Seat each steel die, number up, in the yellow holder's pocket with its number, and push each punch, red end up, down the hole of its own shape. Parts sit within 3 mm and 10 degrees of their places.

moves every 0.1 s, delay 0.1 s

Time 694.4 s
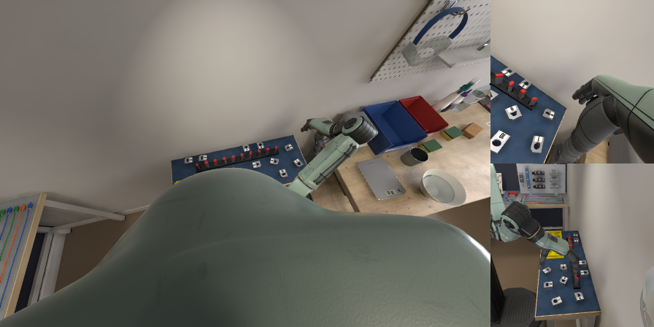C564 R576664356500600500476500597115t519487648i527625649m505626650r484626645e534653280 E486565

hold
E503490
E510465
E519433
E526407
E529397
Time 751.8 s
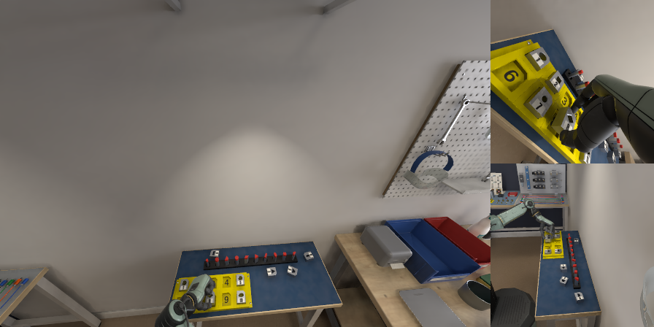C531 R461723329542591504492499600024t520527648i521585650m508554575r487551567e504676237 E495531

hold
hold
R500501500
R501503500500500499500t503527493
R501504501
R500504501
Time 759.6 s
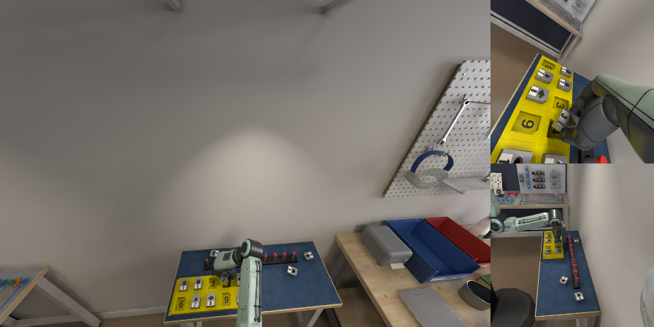C531 R472719348500600500401500516018t521531649i521581650m508554575r487552568e500674263 E495531

R472504497500484500500
R476506497500486501500
R483506498500490501500
R490506499500494500500
R496503500500497500500
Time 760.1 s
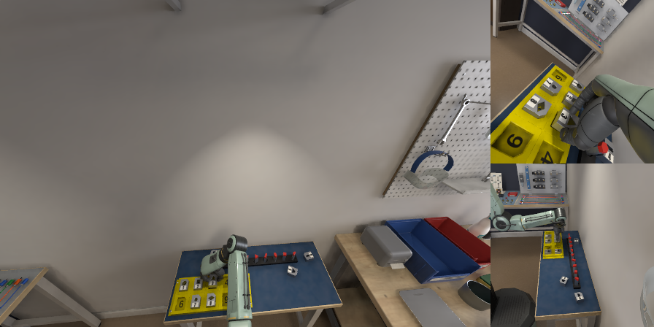C531 R461723347501600500400501493018t521531649i521581650m508554575r487552568e497673269 E495531

hold
hold
R500499499
R499500500500500501500t502528492
R499502500500499501500
R500503500500499501500
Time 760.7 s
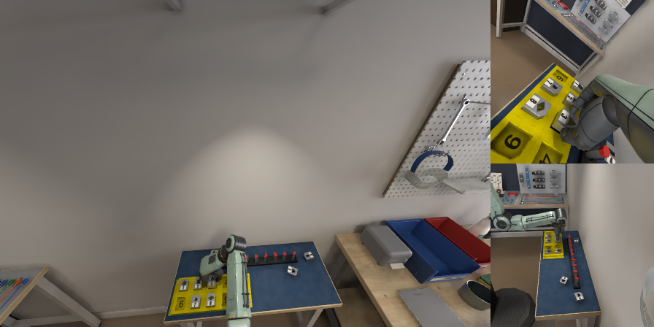C531 R460723347500600500400500491018t521531649i521581650m508554575r487552568e497673269 E495531

R500504500
R500505500
R500505500
R500504500
R500504500
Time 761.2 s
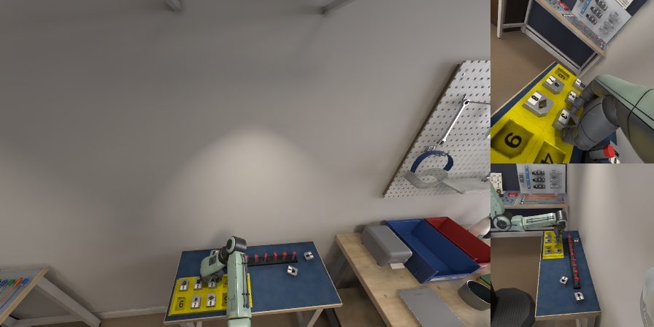C531 R460727347499600500400499491018t521531649i521581650m508554575r487552568e497672269 E495531

R500503499
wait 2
R500499500
Rt502526492i504474492
R500500500t501513497i502487497
R500499500t500499500i499500500
Ri500501500
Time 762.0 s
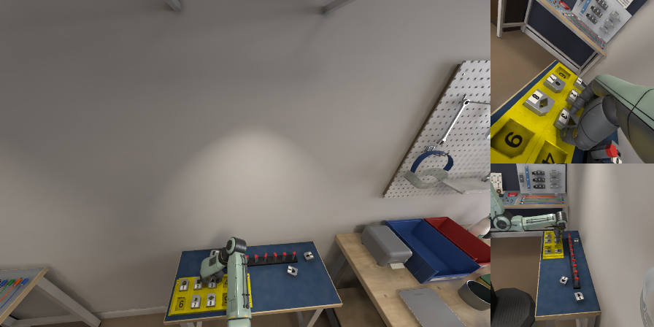C531 R460728347499600500400499491020t520529649i520583650m508554575r487552568e497673269 E495531

R500499500
R500499500t500500499i500500499
R500499500t500499500i500501500
R500496500t500496500i499504500
R500491500t500498500i500503500
R500485507503501500500t500496500i500504500m500499503r500499503
R499480518507502501500t500494500i500506500m500499507r500499506
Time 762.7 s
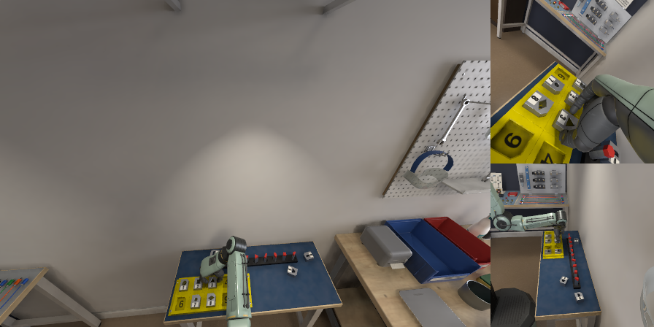C531 R460725347499600501400499491025t520526649i520587650m508554575r487552568e497672269 E495531

R499478528510504502500t499492500i499507500r500499506
R498478537513505502500t499494500m499500507r500499507
R497484541516505501500m499500507r500499505
R496492542517506500500i500501500m500500506r500498505
R495503537515506499500m500500504
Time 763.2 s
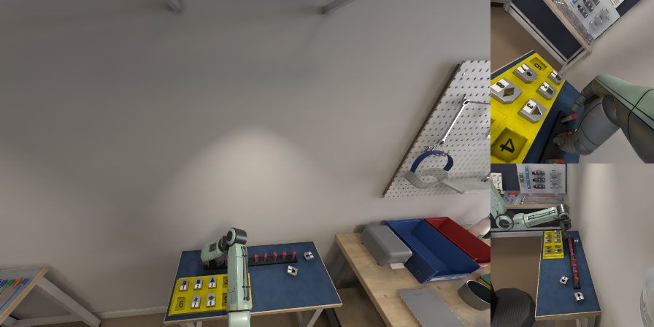C531 R459714367498597524400498499036t519518649i519594650m508553586r487549577e497671274 E495531

R495512532514505499500m500500502
R495515523511504499500
R497513514507503499500
R499508506
R500503501
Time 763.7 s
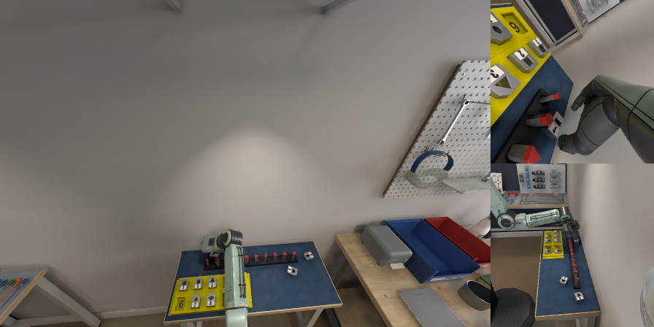C531 R457720381502591541400500506036t519518649i519594650m508553589r487548579e496671275 E495531

hold
hold
R500509501501500500500
R500517502
R500518501
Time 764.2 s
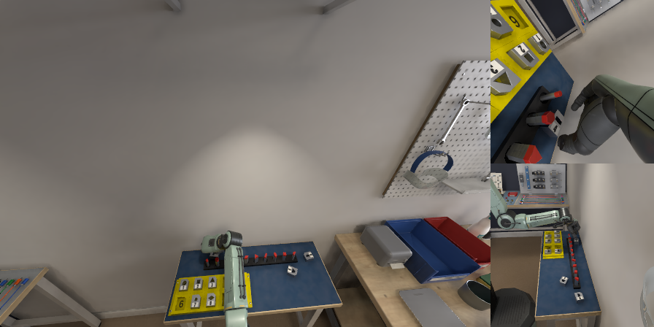C531 R457723381502591542400499506037t519518649i519594650m508553589r487548579e496671275 E495531

R500515501t500502500i500498500
R500512501t500505500i500495500
R500509500t500509500i500491500
Rt500511500i500489500
Rt500503500i500496500
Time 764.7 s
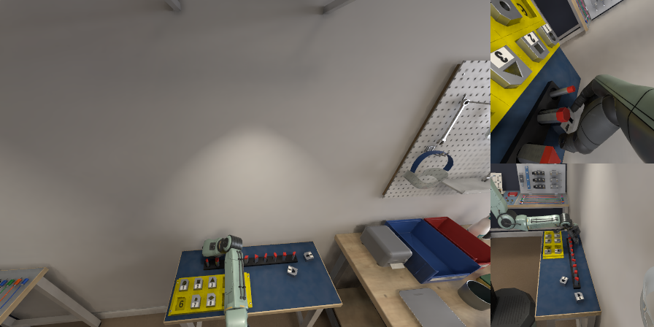C531 R457730382502591542400499506027t519524649i519588650m508553589r487548579e496671275 E495531

R500500500t501510498i502488498m500500498r500501498
Rt502521495i504478494m500500496r500500496
R500499500t502526493i504473492
R500494500500501499500m500500496r500500496
R500486500501503500500t502528492i503473492m500500496r500500497
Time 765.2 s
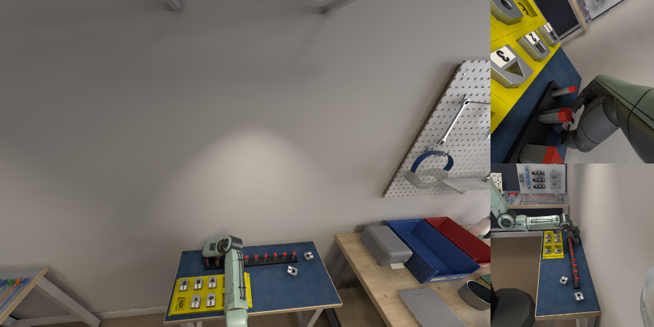C531 R457729382503591542400500507023t520527648i520585650m508553585r487548575e496671274 E495531

R501477499501507500500m500500496r500500497
R503471498501512500500m500500496r500501497
R504469497501516500500
R505472496501518500500t502527493m500500496r500501497
R505477493501518500500
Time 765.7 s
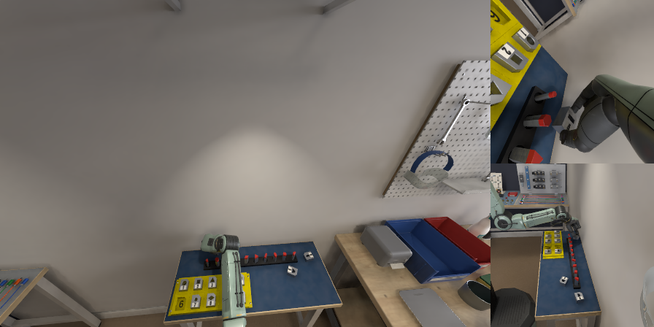C531 R459715381513590542405499531023t520527648i520585650m508553579r487550571e495673267 E495531

R506482490501519500500m500501497r500501497
R507488486500519500500
R508493483500518500500
R509496481500518500500r500501499
R509499480500518500500
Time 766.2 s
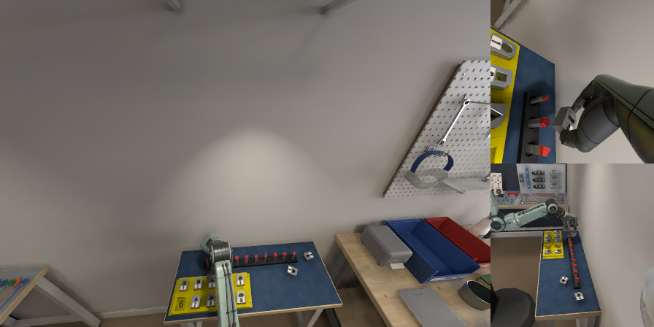C531 R463709373525590536420499559023t520527648i520585650m508554576r487551568e495675258 E495531

R508501479500518500500
R509502479500519500500
R509503479499519500500
R509506479499518500500
R509509480500518499500
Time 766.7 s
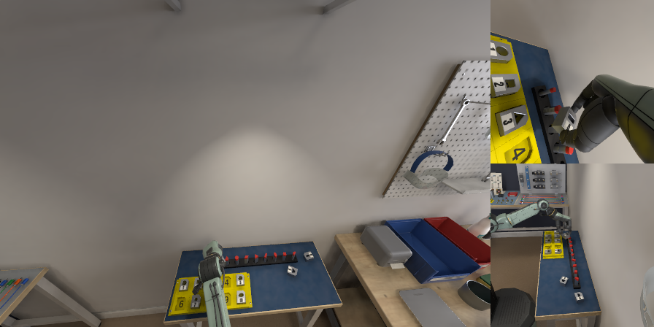C531 R469710361535590524446499584023t520527648i520585650m508554576r487551567e497676247 E495531

R509511482500519500500
R509513483499519500500
R509515484499518500500
R508516486499516500500
R508515488499514500500
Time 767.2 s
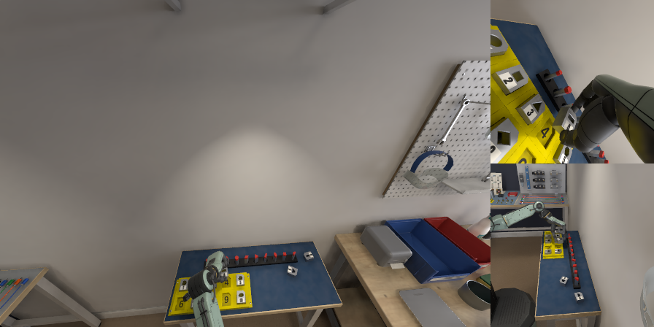C531 R474718351541591510478499598023t520527648i520585650m508554576r487551567e500676241 E495531

R506512492500510500500
R503509495500506500500
R501504497500503500500
hold
hold
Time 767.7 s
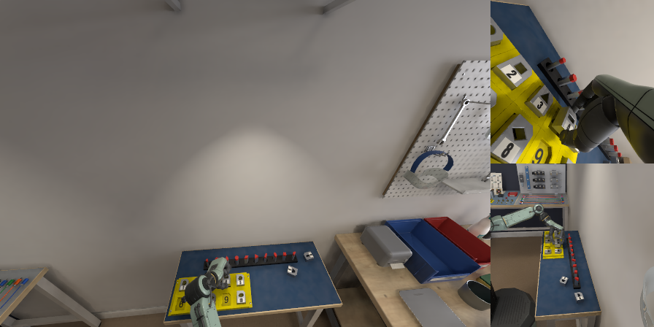C531 R477723348542591504492499600023t520527648i520585650m508554576r487551567e500676240 E495531

hold
R500500500499500500500
R500502500
R499504500499500500500
R499504500
R500504500
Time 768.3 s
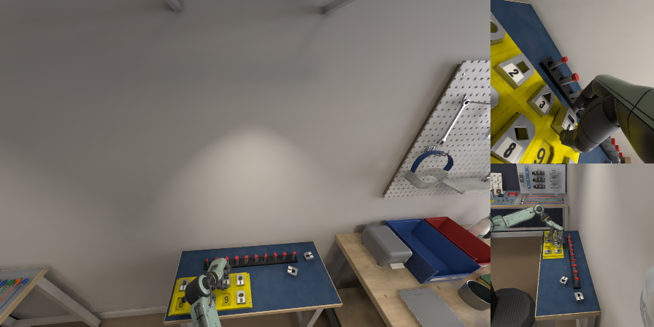C531 R476725348542591503492501600023t520527648i520585650m508554576r487551567e500676240 E495531

R500505500
R500505499
R500504499
R500504500
R500502500
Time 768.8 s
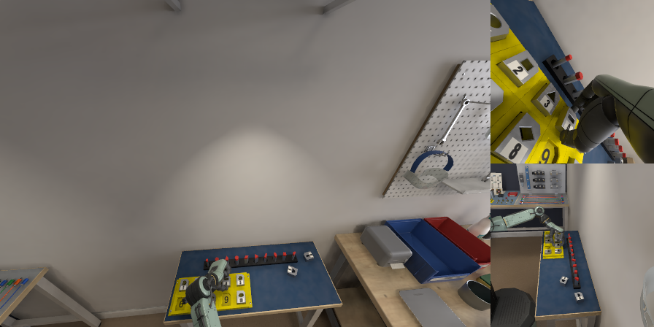C531 R476728348542591503492500600024t520526649i520585650m508554576r487551567e500676240 E495531

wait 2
Rt501520495i503480495
Rt500506499i501494499
Rt500499500i500501500
R500500500
R500499500t500499500i500501500
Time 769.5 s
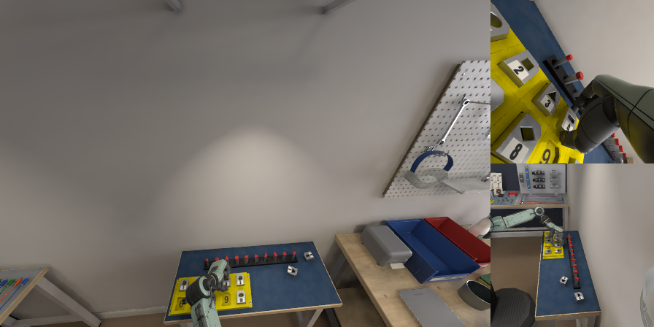C531 R476728348542591503492500600026t519525649i519587650m508554576r487551567e500676240 E495531

R500498500
R500494500t500497500i500503500
R502489500500501501500i500502500
R514486502500503501500t500497500i500502500m500500501r500499501
R527486504500504501500t500499500m500499506r500498506
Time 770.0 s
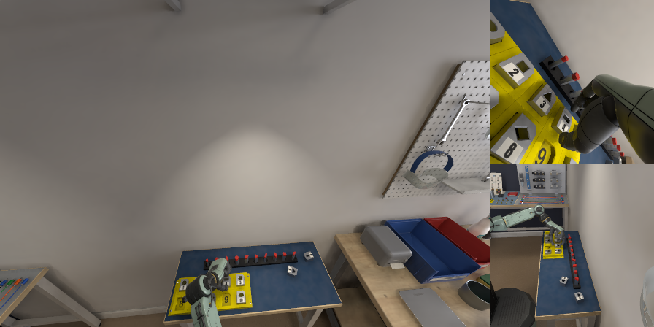C531 R479724348541591502494500600031t519522649i519590650m508554576r487551567e500676240 E495531

R539489506500506501500m500498509r500497508
R547492508500508501500m500498509r500498508
R550494508500508500500m500500507r500499506
R550495508500508500500t500501500r500500504
R550496508500508501500r500500503
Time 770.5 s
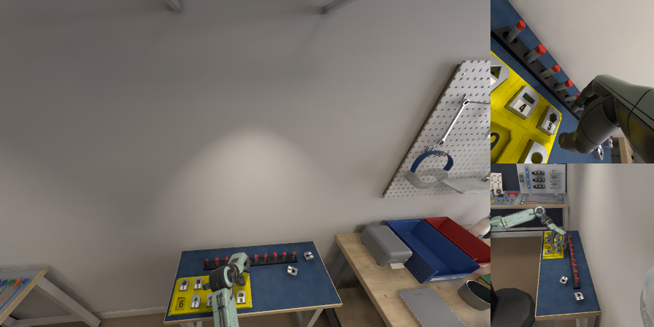C531 R504719352538592496507501600030t519521649i519590650m508552588r487548578e500676240 E495531

R550497508500509501500m500500502
R550497508501509500500
R550497507501508500500
R551497507500508500500
R551498508500508500500
